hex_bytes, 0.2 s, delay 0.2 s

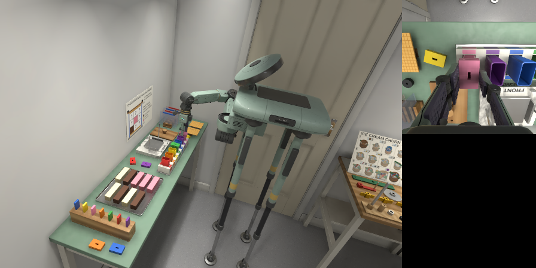R -2 839 1346, 0 100 0, -27 0 -96, 33. Base. Camera 947, 8 53 85, 99 -14 0

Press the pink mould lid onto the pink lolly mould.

80080080080080080099F800800800
